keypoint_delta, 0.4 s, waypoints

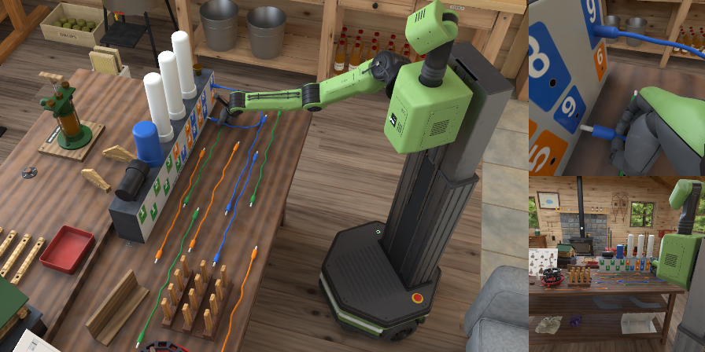R -186 1534 1576, -54 83 -13, 26 31 92, 0, tips 17 36 106, 19 53 108, 7 45 63, -10 43 55. Base. Camera 2345, 0 76 65, 100 0 0

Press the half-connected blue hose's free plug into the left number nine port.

R498496511501500502501500502t502508496i501493496m500499501r500500500 B500500501
